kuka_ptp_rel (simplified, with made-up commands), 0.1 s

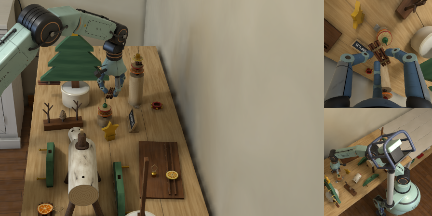R joints -40 39 71 -7 62 -60, 455 387 152, 1 0 -100, -23 97 0, 28, tips 0 -21 145, 25 14 147, -16 6 144. Torso joints 210. Base. Camera 312 -1148 1147, 18 80 -57, 98 -16 8

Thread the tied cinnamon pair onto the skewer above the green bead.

PTP_REL {A1 -0.20, A2 0.01, A3 0.21, A4 -0.12, A5 -0.25, A6 -3.28}
GRIP(13.3)
